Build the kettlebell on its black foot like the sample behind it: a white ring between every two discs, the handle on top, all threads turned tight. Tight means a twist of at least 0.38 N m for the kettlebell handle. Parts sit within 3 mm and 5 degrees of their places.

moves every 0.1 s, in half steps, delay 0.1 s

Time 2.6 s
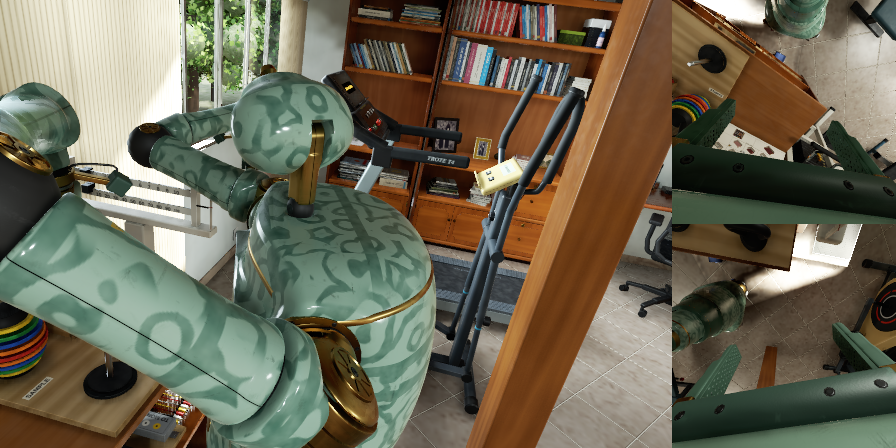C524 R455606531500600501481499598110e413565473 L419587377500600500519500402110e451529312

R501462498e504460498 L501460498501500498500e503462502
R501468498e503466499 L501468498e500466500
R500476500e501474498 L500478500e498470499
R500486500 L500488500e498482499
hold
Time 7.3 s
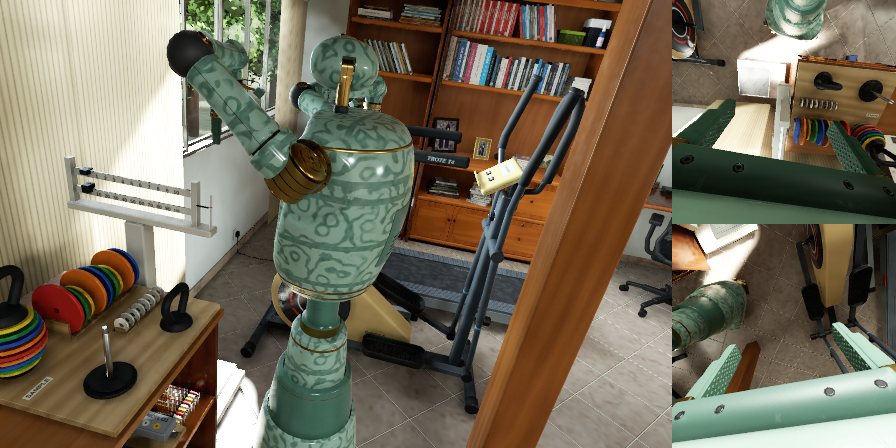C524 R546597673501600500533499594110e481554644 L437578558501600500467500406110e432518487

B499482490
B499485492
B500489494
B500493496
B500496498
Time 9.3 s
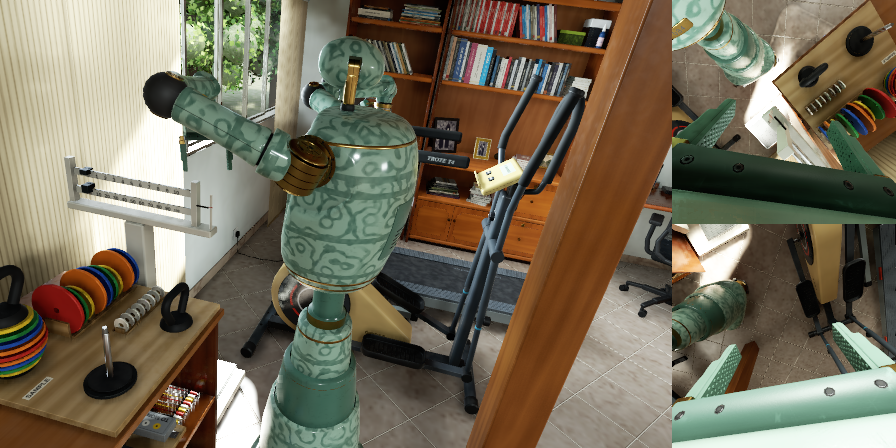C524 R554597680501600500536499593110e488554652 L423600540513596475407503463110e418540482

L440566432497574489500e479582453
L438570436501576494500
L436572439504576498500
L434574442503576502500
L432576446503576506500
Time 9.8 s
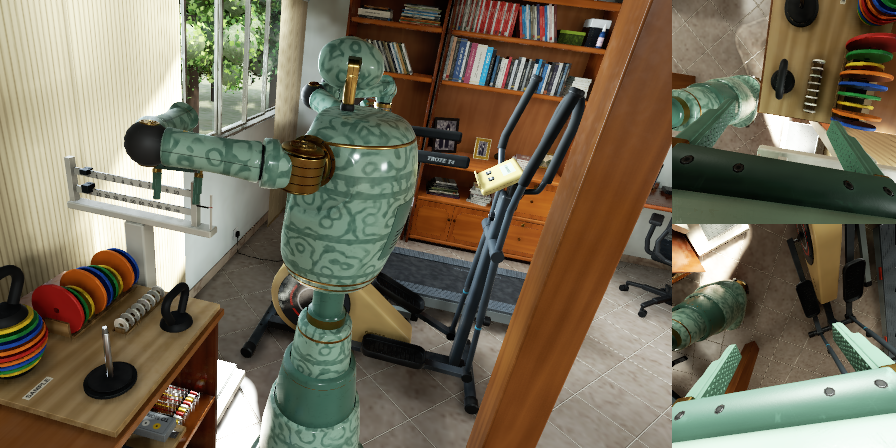C524 R554597680501600500536499593110e488554652 L406619523500596471406510533110e414562468

L432578450506576510500e524614435
L431578455505574515500e538618436
L432578458503574518500
L432576462501574522500
L431576464501572526460
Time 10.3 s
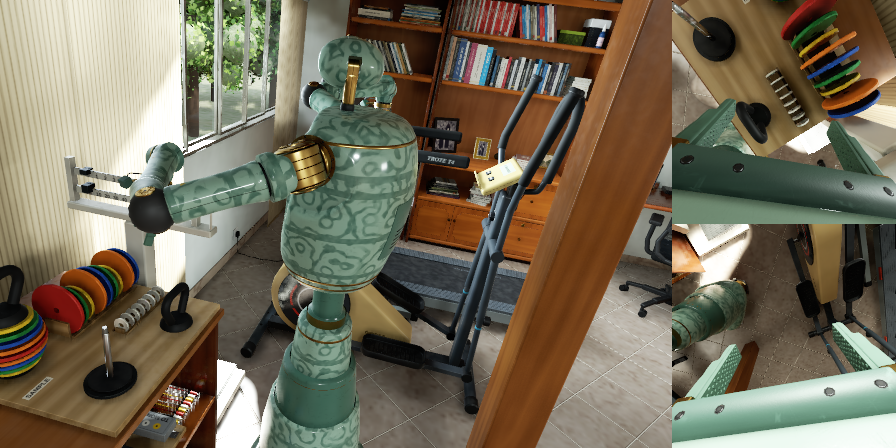C524 R554597679501600500536499593110e488554652 L387641511472595485450499587110e421592451

L432576466499570530460
L433574468495570532460
L434576466493564531460
L439574466494554526460
L454558473497534517482
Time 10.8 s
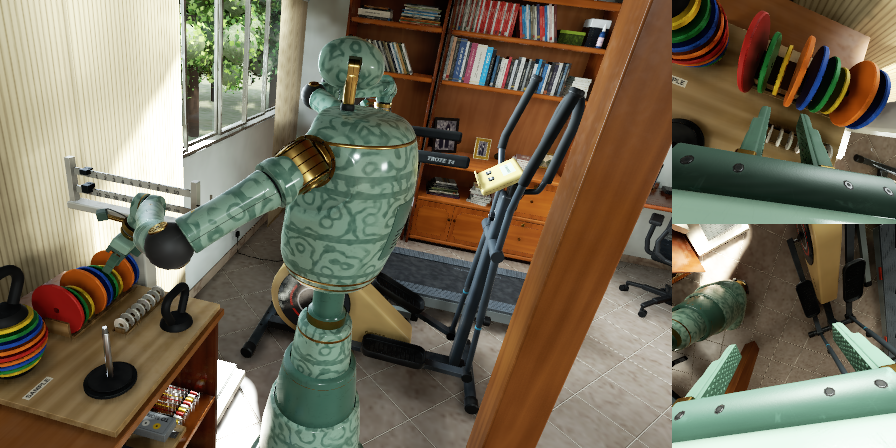C524 R554597679501600500536499593110e488554652 L368662501446584507510498599022e434603437

L469536482499514509500
L485516491
L496504500
hold
hold
L491500504
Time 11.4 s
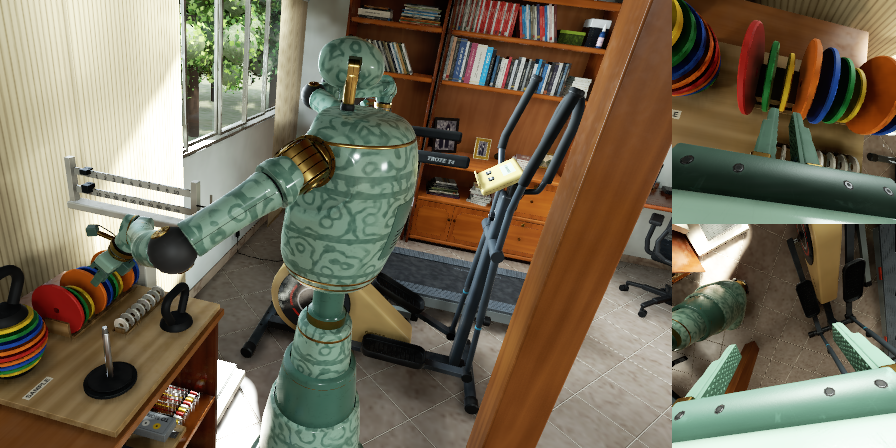C524 R554597680501600500536499593110e488554652 L362669498443581512521500598014e436604435

L480504507
L477512507503498499500
L477520507
L475530506
L472538504
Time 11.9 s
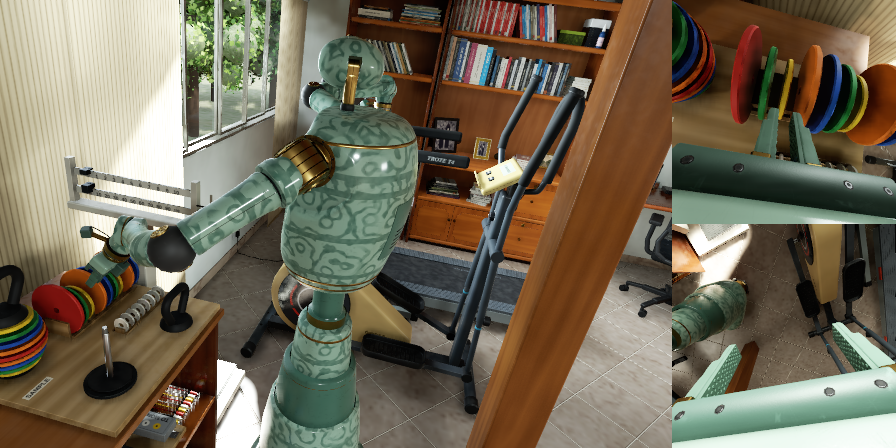C524 R554597680501600501536499593110e488554652 L357673499443581513520499598014e434607441

L469542505
L466544506
L471540506
L478532506
L487520502
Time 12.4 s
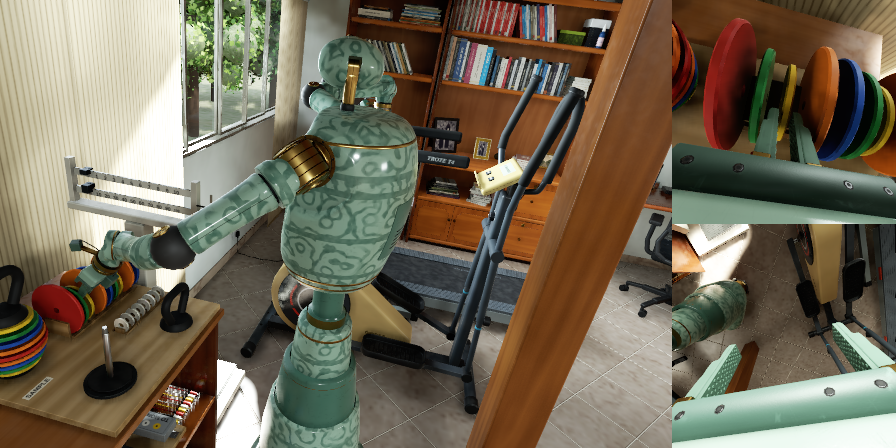C524 R554597680501600501536499593110e488554652 L349684501443581513520499598014e431611450

L495508501
hold
hold
L500498500500500500485
hold
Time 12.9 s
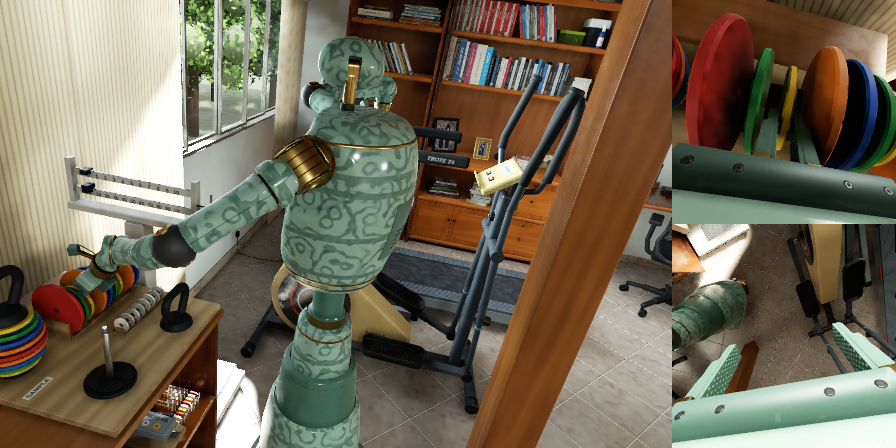C524 R554597680501600501536499593110e488554652 L347687501443581513520499598014e431612453

hold
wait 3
L500484500
L503464499
L508434498
L519410495
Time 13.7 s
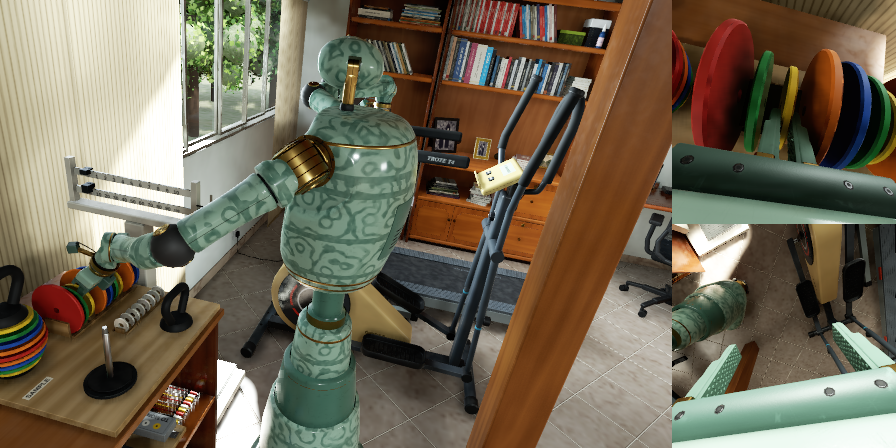C524 R554597680501600501536499593110e488554652 L347684501444582512520499598010e431611452

L531392491505496503500
L543386486511490504500
L549400480525480508500
L551420477538470511500
L549442473544466512500
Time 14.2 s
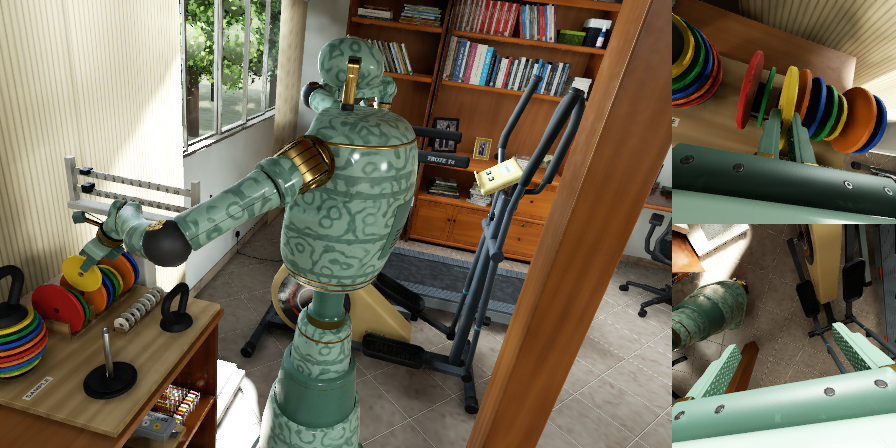C524 R554597680501600500536499593110e488554652 L357658498440579515512490599010e435601434

L545458471547466511500
L546470469547466511500
L545478466546466513500
L546488462547468514500
L547494456547470514500
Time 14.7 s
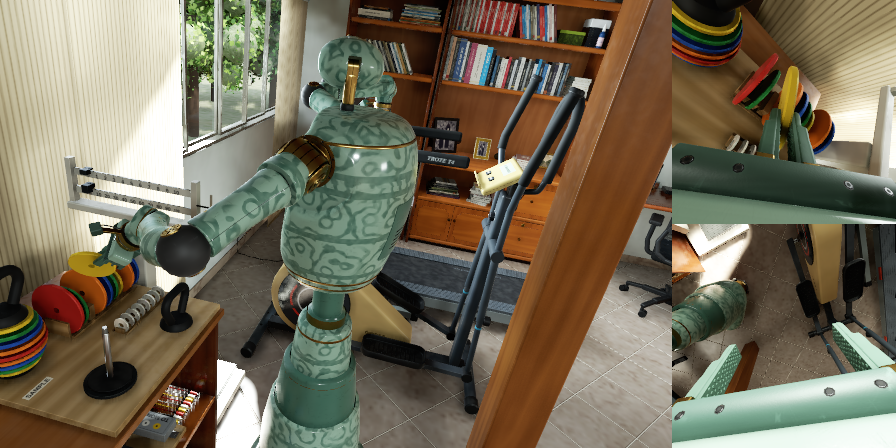C524 R554597679501600501536499593110e488554652 L370648489426563524484449585010e449594417

L547500451546472516500
L547504449547474519500
L545510443549476520500
L547514437549476524500
L545520427548478528500
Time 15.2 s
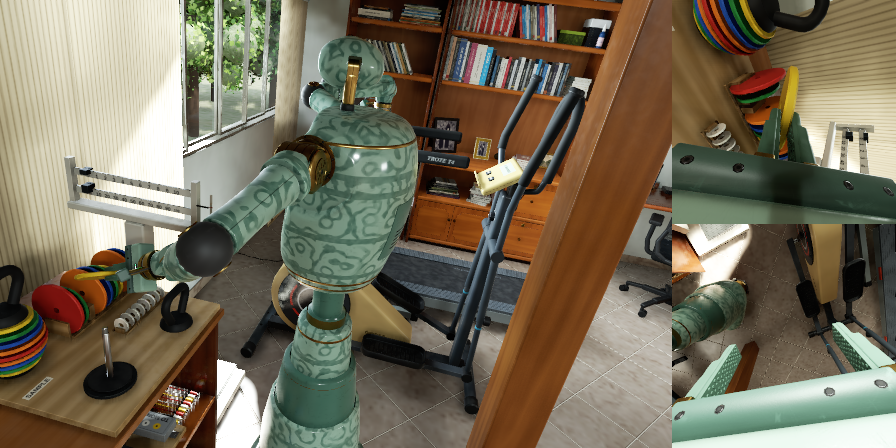C524 R554597679501600501536499593110e488554652 L382649475412539527477415547010e460586409

L545524420547480530500
L544528414544480528500e537544501
L543530416538480527500e541554506
L535526437524486519500e535540504
L524518459511492509500
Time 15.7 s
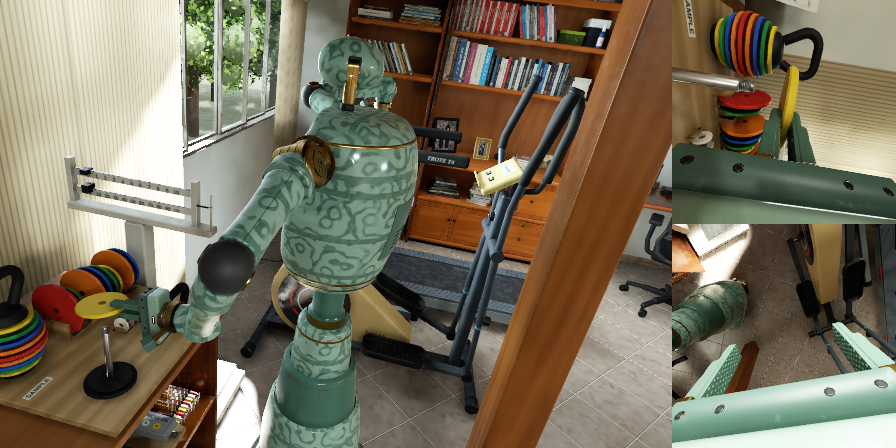C524 R554597679501600501536499593110e488554652 L394657453402505517496400505010e470595408

L509508480
L501498494
hold
hold
L501504498500500504500
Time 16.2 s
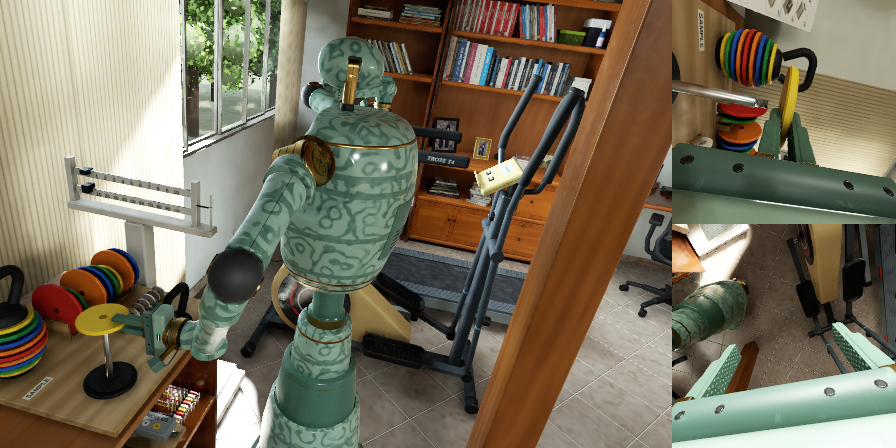C524 R554597679501600501536499593110e488554652 L397660447401502514498400500010e473597408

L503510499
L503516499
L501520498501500503500
L502526501
L502532501
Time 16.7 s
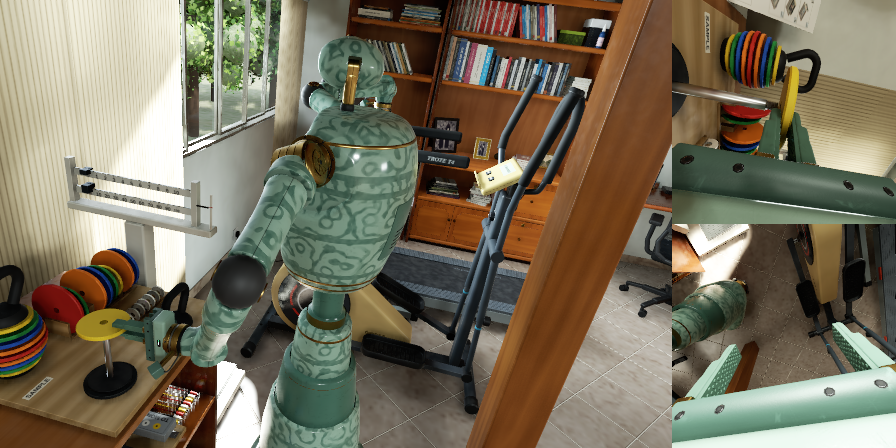C524 R554597679501600501536499593110e488554652 L397664447401500514500400500010e474601409

L503550499
L501570498
L502584501
L502588501
L502574501
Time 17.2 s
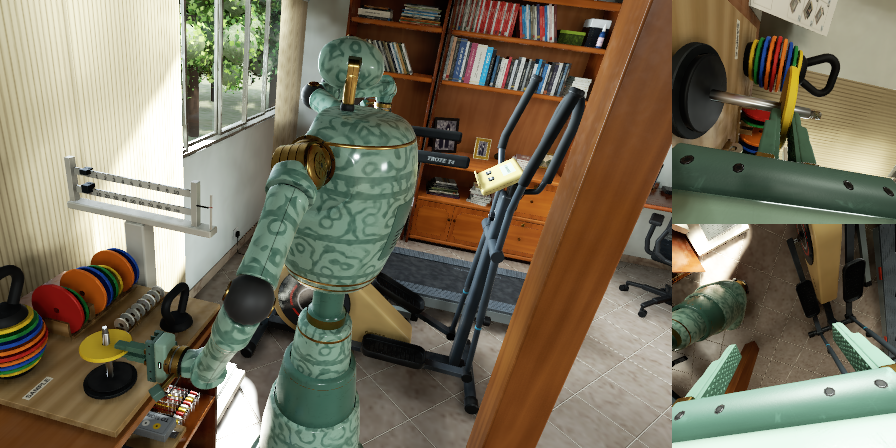C524 R554597679501600501536499593110e488554652 L397681447401500514500400500010e478617418

L500554500
L502530501
L502512501500500500510
hold
hold
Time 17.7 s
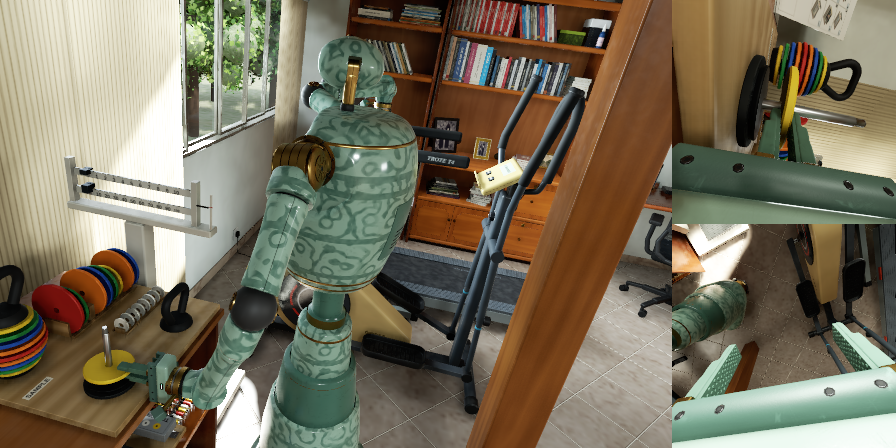C524 R554597679501600501536499593110e488554652 L397695447401500514500400500020e478627428

hold
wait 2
L518498497
L535496495
L550488495501498498500
L556476491501494491500
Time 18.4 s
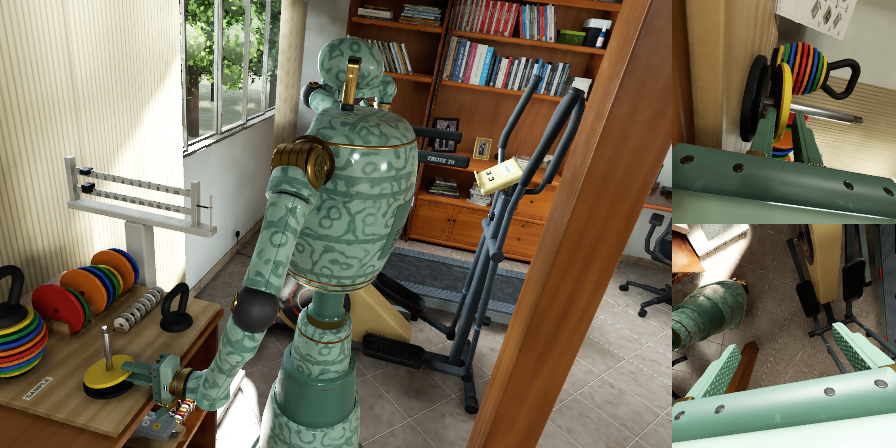C524 R554597679501600501536499593110e488554652 L401695446401500514500400500021e479627427

L551460493502484478500e517434436
L540452498505474464500
L524450507509472454500
L509452517512474449500
L490454529517480447500
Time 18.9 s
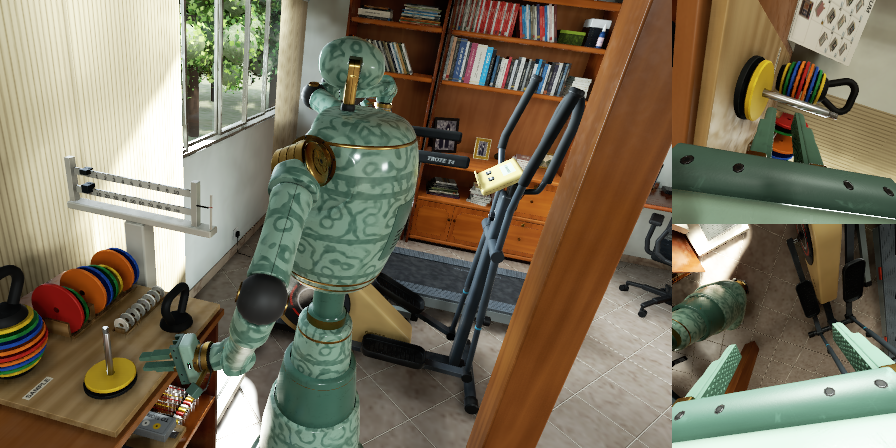C524 R554597679501600501536499593110e488554652 L412684446404526498474404494020e483609412

L473458542520486447500
L454468554523496446500
L440476562523504446536
L432486564521514449500
L429496565520520454500
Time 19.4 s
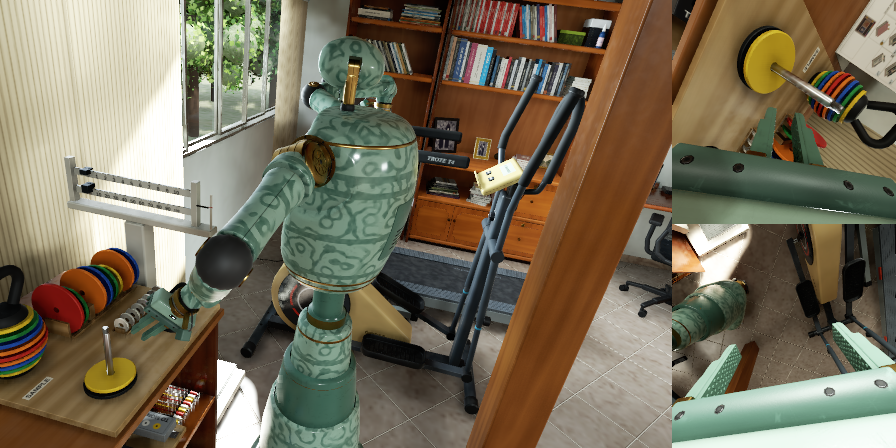C524 R554597680501600501536499593110e488554652 L404675458430571500431432476028e466590407

L427508564519526456500
L427518564517530456500
L435526564514536457500
L445532562512540456500
L455540557511540458500
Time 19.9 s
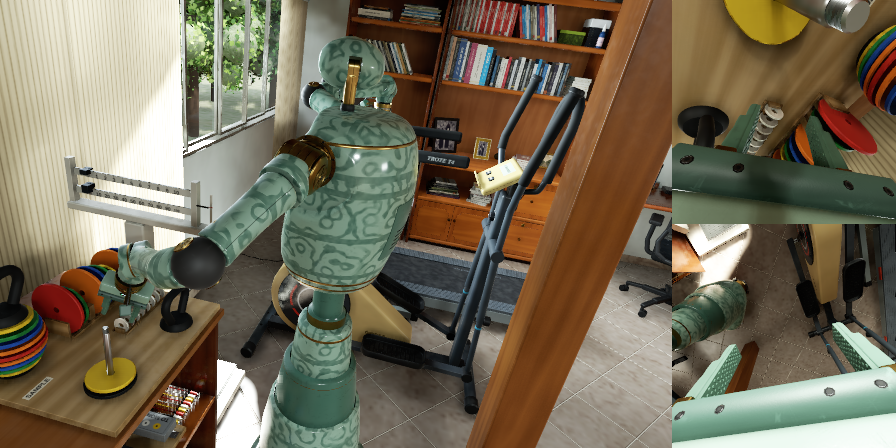C524 R554597679501600501536499593110e488554652 L385678476468591526405470490056e452600418

L467550552507540460500
L482550543503532472500
L492542530502518485500
L499528513501506494500
L502512501498502499500
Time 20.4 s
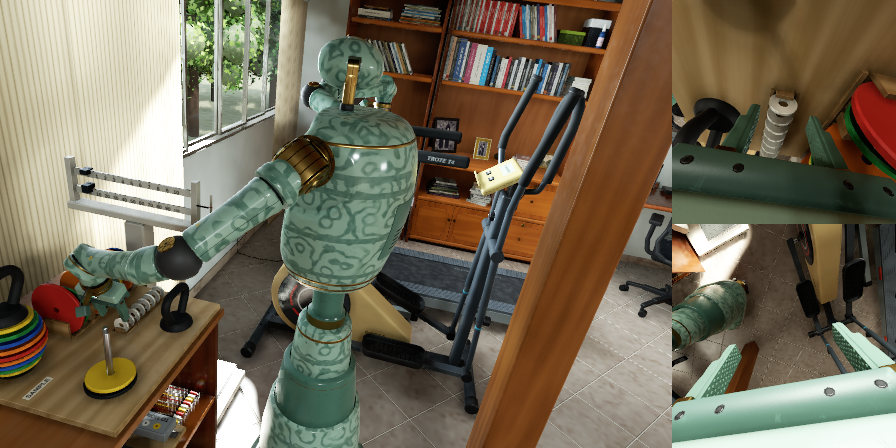C524 R554597680501600500536499593110e488554652 L376690490507593536402499520056e436613445

hold
hold
L500502500
L500508504
L501516510
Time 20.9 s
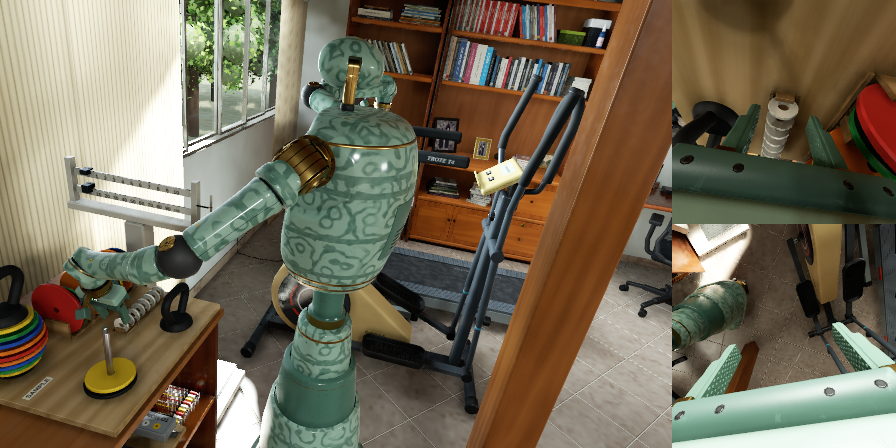C524 R554597680501600501536499593110e488554652 L376692490507593535402500521056e436614447

L502526513
L504534514
L504534514
L504530509
L501518505
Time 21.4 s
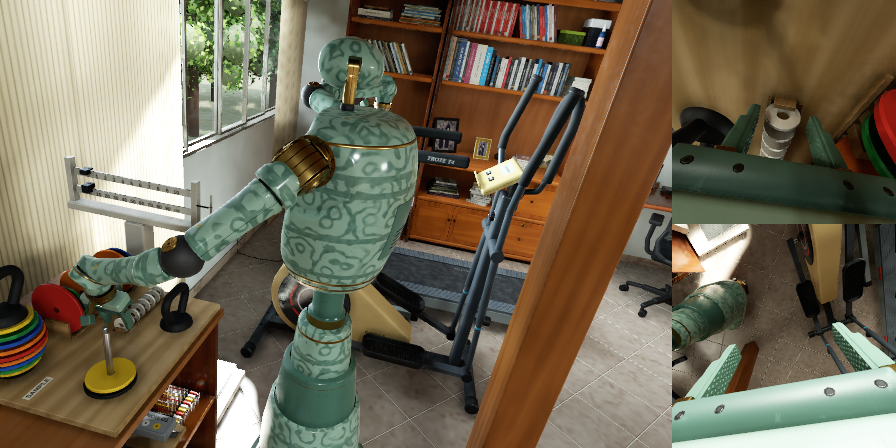C524 R554597680501600501536499593110e488554652 L377699493508593535402500521056e435617453

L501508503
hold
hold
L500500500500500500460
L500500500500500500460
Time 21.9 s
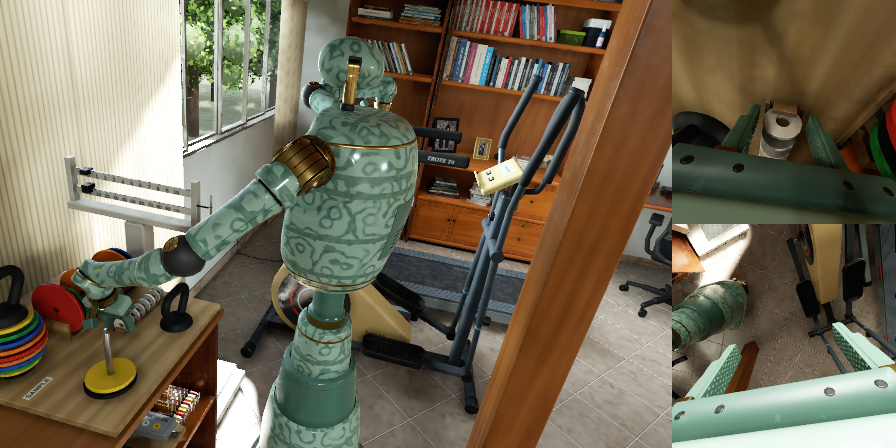C524 R554597680501600501536499593110e488554652 L377702494507593535402500521056e435618455

L500500500500500500460
L500500500500500500490
L500498500500500500490
L502498501500500500490
hold
hold
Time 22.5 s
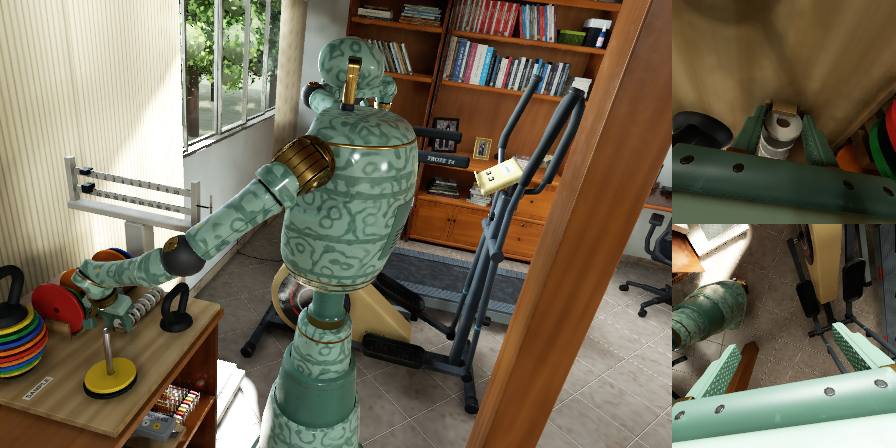C524 R554597680501600501536499593110e488554652 L377702494507593535402500521043e435618455

L500500500
hold
hold
L500484500
L501464498499500502500
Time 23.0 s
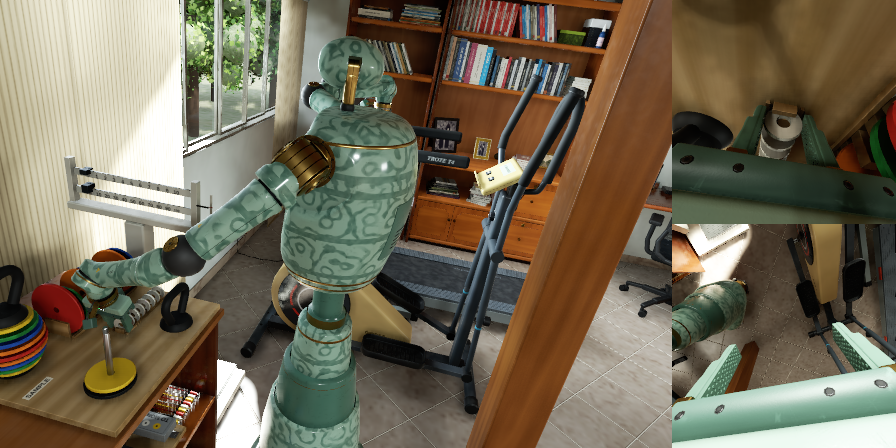C524 R554597680501600501536499593110e488554652 L377702494508593535402500521043e435618456

L500442493492504509500
L500424488483510518500
L500418481473516526500
L496420475466520531500
L497422470462522533500
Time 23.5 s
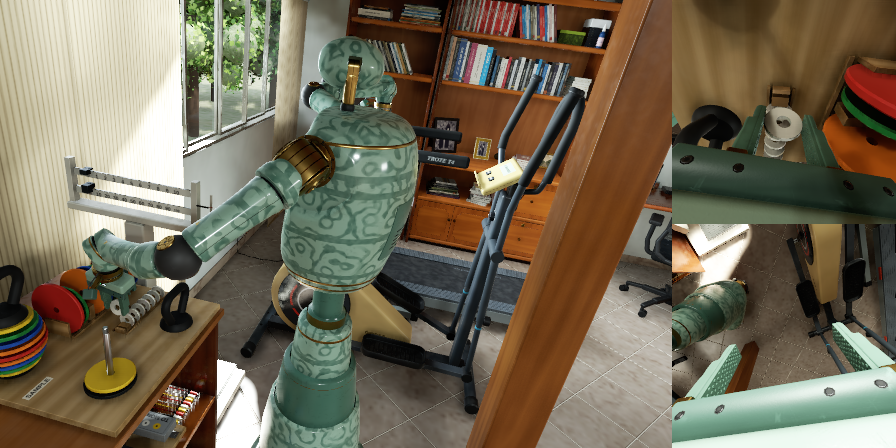C524 R554597679501600501536499593110e488554652 L377684491494598519405488530043e437611441

L498424468461524535500
L500430465461524535500
L500434461459524534500
L501442459460526532500
L504450458461528530500
